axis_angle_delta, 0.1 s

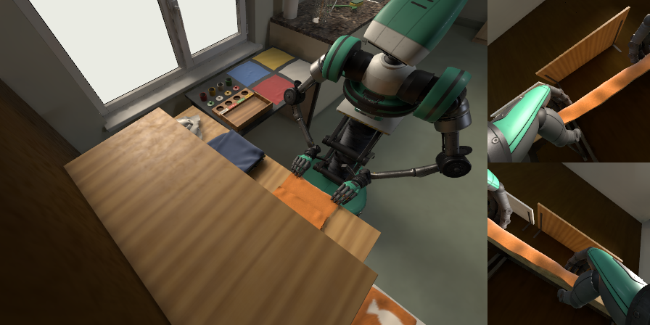R 447 -86 -14, 94 13 -32, 32 5 95, 42, tips 15 17 124, 21 74 125, 4 75 125, -12 77 122, -27 79 109. L 447 112 -15, 89 -14 -44, -44 6 -90, 50, tips 15 -13 124, 21 -79 125, 4 -78 125, -13 -81 121, -28 -82 109. Base. Camera 1033 156 949, -39 -43 -81, -68 73 -6

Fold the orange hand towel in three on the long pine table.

right position: 0.0 0.0 0.2; gripper: 4.1; thumb: 0.0 0.0 0.0; index: 0.0 -0.1 -0.1; middle: 0.1 -0.1 -0.1; ring: 0.0 0.0 0.0; little: 0.0 0.0 0.0
left position: 0.4 0.0 -0.2; rotation: 0.03 -1.00 0.00 7.4; gripper: 4.9; thumb: 0.0 0.0 0.0; index: 0.0 0.0 0.0; middle: 0.0 0.1 -0.1; ring: 0.0 0.0 0.0; little: 0.0 0.0 0.0
base: 0.0 0.0 0.0
